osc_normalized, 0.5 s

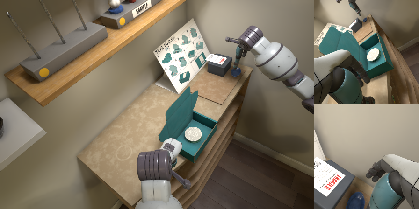R 786 -534 979, 12 2 -99, 25 -97 1, 106, tips 22 -5 153, 30 121 154, 6 121 155. L 658 212 1001, 19 8 -98, -36 93 1, 35, tips 21 -31 153, 30 -86 155, 6 -86 155. Base. Camera 381 412 1722, 54 -39 -74, -70 -70 -14

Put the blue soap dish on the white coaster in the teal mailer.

[0.009, 0.005, -0.346, -0.062, 0.087, -0.040, -0.78, 0.000, 0.000, 0.000, 0.000, 0.000, 0.000, 0.000, 0.000, 0.000, 0.000, 0.000, 0.000, 0.000, 0.000, 0.000, 0.40, 0.000, 0.000, 0.000, 0.000, 0.000, 0.000, 0.000, 0.000, 0.000, 0.000, 0.000, 0.000]
